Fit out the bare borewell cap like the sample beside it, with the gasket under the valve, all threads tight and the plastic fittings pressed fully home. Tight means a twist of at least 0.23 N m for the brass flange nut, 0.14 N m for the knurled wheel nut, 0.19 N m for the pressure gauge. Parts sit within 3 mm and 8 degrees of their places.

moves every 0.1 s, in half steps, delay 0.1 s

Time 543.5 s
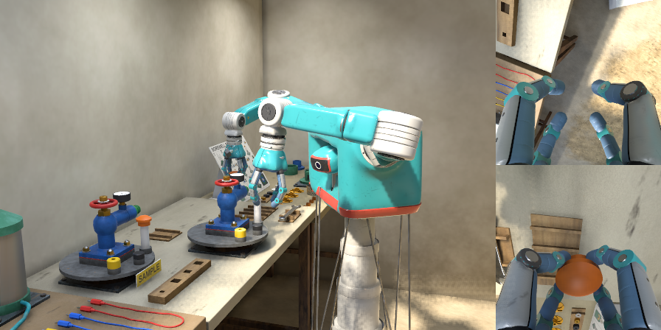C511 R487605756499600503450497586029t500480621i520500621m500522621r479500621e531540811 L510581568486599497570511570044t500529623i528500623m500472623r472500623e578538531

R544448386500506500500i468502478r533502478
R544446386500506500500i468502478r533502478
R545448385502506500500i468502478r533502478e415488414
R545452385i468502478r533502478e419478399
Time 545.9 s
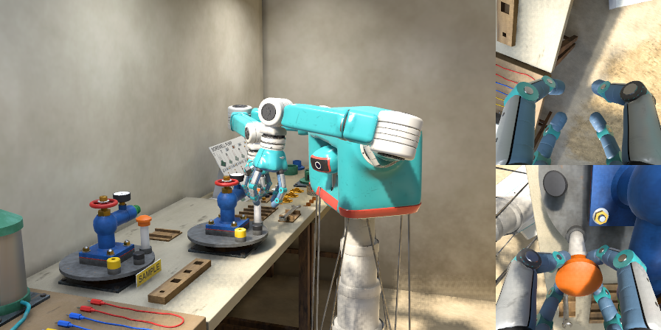C511 R506610696498600506458494590029t500480621i520500621m500522621r479500621e492550764 L510581568486599497570511570044t500529623i528500623m500472623r472500623e578538531

R502512501i468503479m499466477r533503478
R500516500i468503479r533503478
R500518500i468503479r533503478
R500516500i468503479r533503478
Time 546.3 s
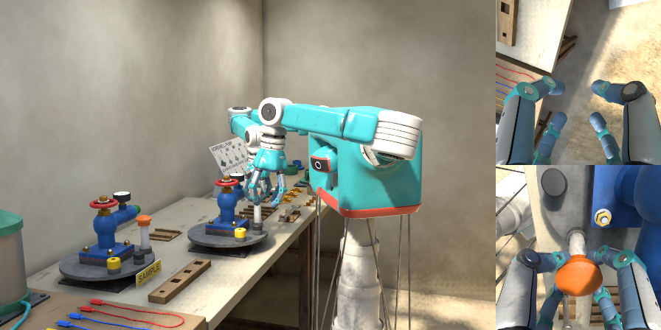C511 R506613696498600506458494590029t500480621i520500621m500522621r479500621e492552764 L510581568486599497570511570044t500529623i528500623m500472623r472500623e578538531

R500514500t500521488i468503479r533503478
R500518500i468503479r533503478
R500520500t500522487m500467478r532500479
hold
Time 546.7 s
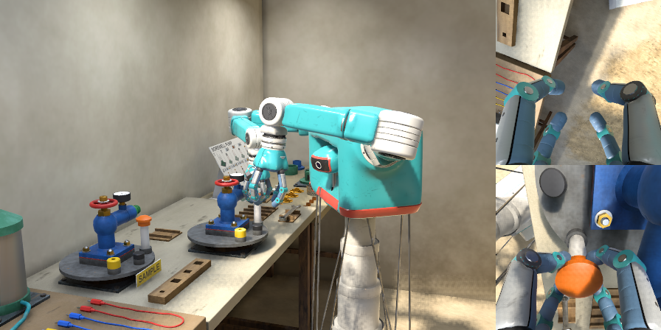C511 R506614696497600505458494590028t500480621i520500621m500522621r479500621e492553764 L510581568486599497570512570044t500529623i528500623m500472623r472500623e578538531

R500518500
R500516500
R500512500
R500508500
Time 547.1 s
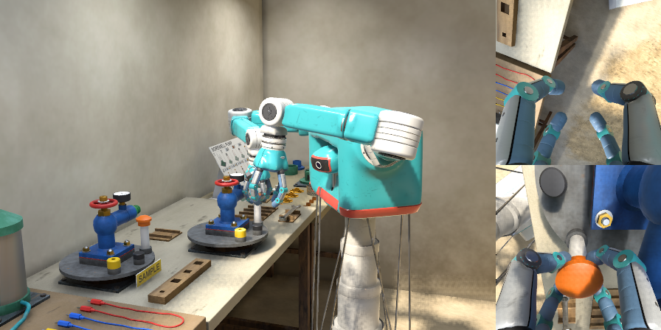C511 R506614696497600505457494590028t500480621i520500621m500522621r479500621e492554764 L510581568486599497570512570044t500529623i528500623m500472623r472500623e578538531

R500504498
R500502498
hold
hold
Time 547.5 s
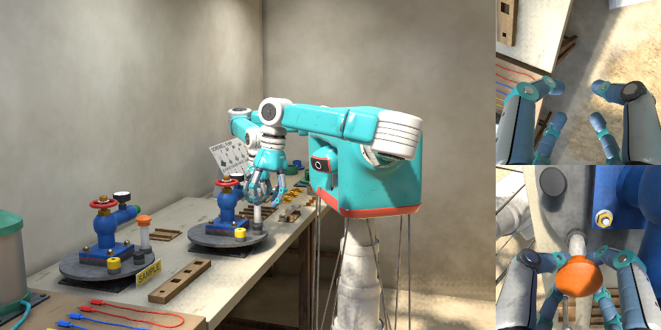C511 R506614696498600506458494590028t500480621i520500621m500522621r479500621e492553764 L510581568486599497570511570044t500529623i528500623m500472623r472500623e578538531

R500498498
R500494500
R500492498
hold
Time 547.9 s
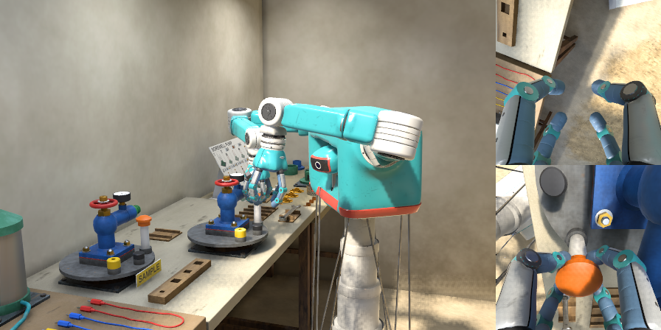C511 R506614696498600506458494590028t500480621i520500621m500522621r479500621e492553764 L510581568486599497570511570044t500529623i528500623m500472623r472500623e578538531

hold
R500494498500500500500t500512494i482500491m500481491r518500491
Rt500501500i499500500m500499500r501500500
Rt500498500i501500500m500501500r499500500
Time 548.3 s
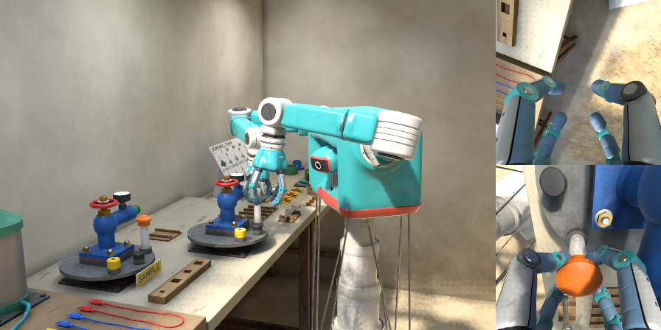C511 R506614696498600506458494590029t500480621i520500621m500522621r478500621e492553763 L510581568486599497570511570044t500529623i528500623m500472623r472500623e578538531

Rt500498500i502500500m500502500r498500500
Rt500497500i503500500m500503500r497500500
Rt500491500i509500500m500508499r492500500
Rt500487501i513500501m500513500r486500501
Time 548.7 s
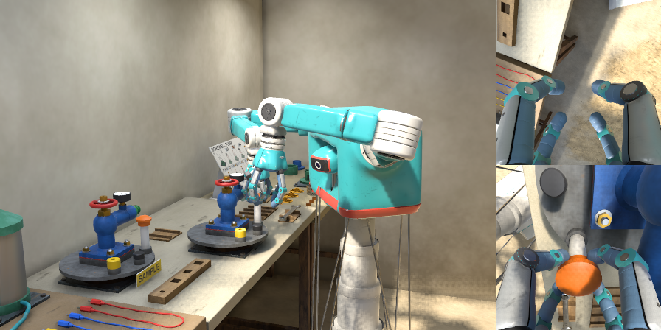C511 R506613696498600506458494590035t500477622i523500621m500525622r475500622e492553763 L510581568486599497570511570044t500529623i528500623m500472623r472500623e578538531

Rt500488501i512500501m500513500r488500501
Ri509500501m500508501r493500501
R502498501i505500501m500503501
hold
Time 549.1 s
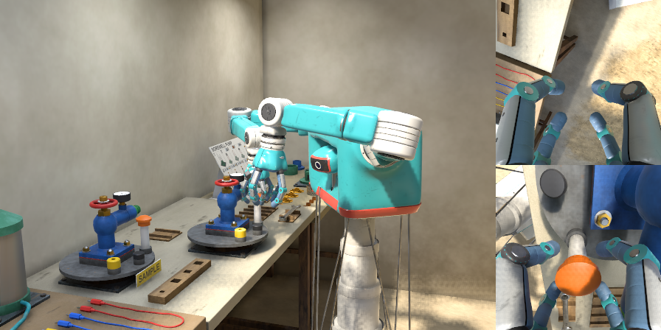C511 R506613696498600506458494590060t500464623i535500622m500538622r463500623e492553763 L510581568486599497570511570044t500529623i528500623m500472623r472500623e578538531

hold
hold
hold
hold
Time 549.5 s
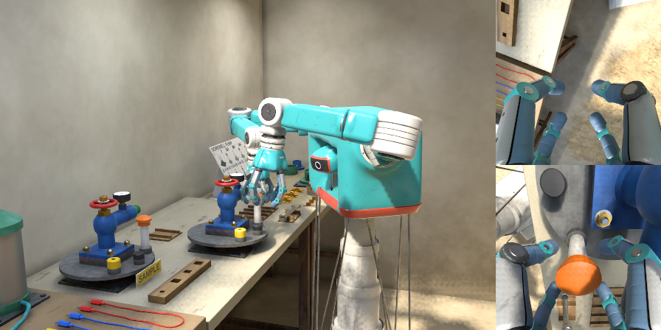C511 R506613696498600506458494590062t500463623i537500623m500538623r463500623e492553763 L510581568486599497570511570044t500529623i528500623m500472623r472500623e578538531

hold
R502488500
R502470500
R502460500e500470502
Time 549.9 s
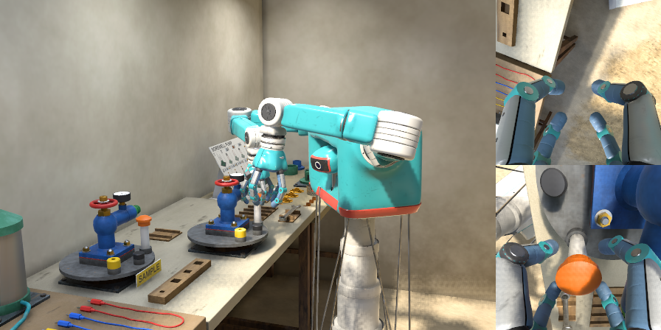C511 R506612696498600506458494590062t500463623i537500623m500538623r463500623e492551763 L510581568486599497570511570044t500529623i528500623m500472623r472500623e578538531

R500460502
R502468501
R502484500
hold
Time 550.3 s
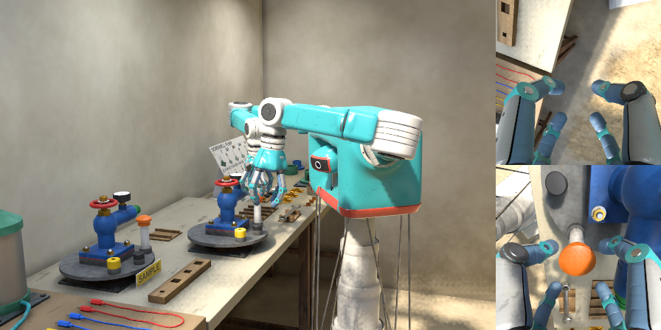C511 R506605696498600506458494590062t500463623i537500623m500538623r463500623e492547764 L510581568486599497570511570044t500529623i528500623m500472623r472500623e578537531

hold
hold
hold
hold
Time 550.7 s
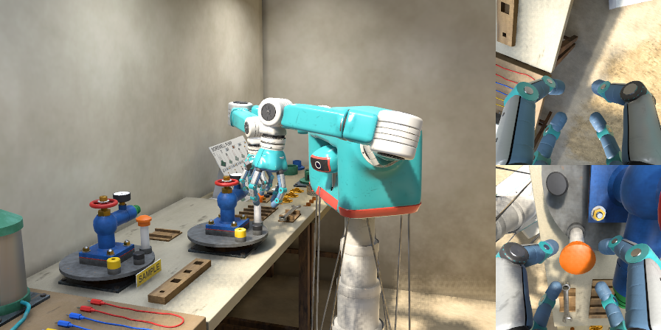C511 R506605696498600506458494590062t500463623i537500623m500538623r463500623e492547764 L510581568486599497570511570044t500529623i528500623m500472623r472500623e578537531

hold
hold
R502468501
R501434504499500502500
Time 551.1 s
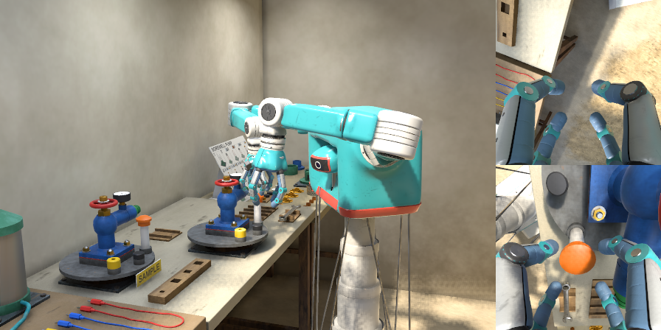C511 R506605696498600506458494590062t500463623i537500623m500538623r463500623e492547764 L510581568486599497570511570044t500529623i528500623m500472623r472500623e578537531

R495402514497500505500
R489388530497500505500
R476398560497500505500
R464424587497500505500
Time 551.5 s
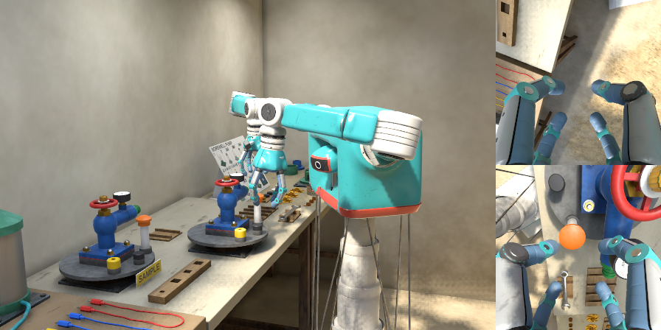C511 R504587699495600504458494590062t500463623i537500623m500538623r462500623e495536768 L510581568486599498570511570044t500529623i528500623m500472623r472500623e578537531

R455458608495500505500
R450486620496500507500e581500616
R448506622498500507500
R450514620497500505500
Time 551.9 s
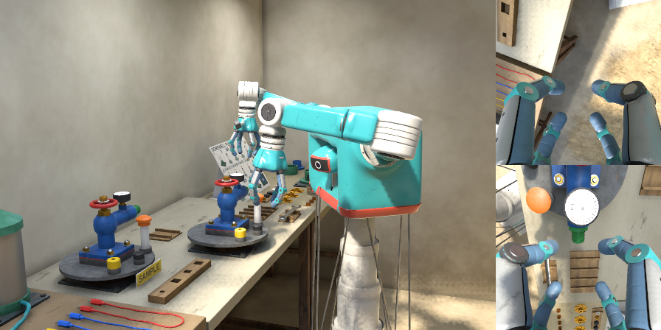C511 R495576721491600501458496591062t500463623i537500623m500538623r463500623e509533791 L510581568486599498570511570044t500529623i528500623m500472623r472500623e578537531

R449516618497500505500
R452514613498500507500
R463510592
R473508566499500504500
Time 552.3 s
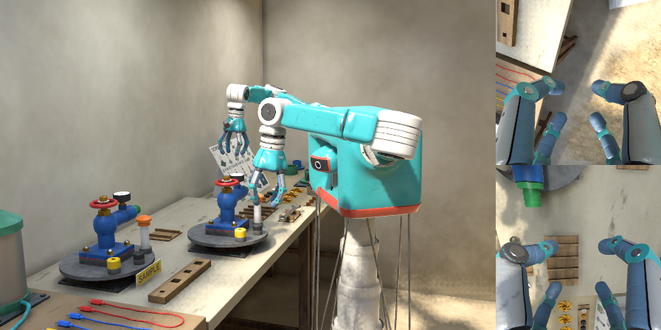C511 R484580746488599498458497591062t500463623i537500623m500538623r462500623e528535808 L510581568486599498570511570044t500529623i528500623m500472623r472500623e578537531

R485504533
R497500511
hold
hold
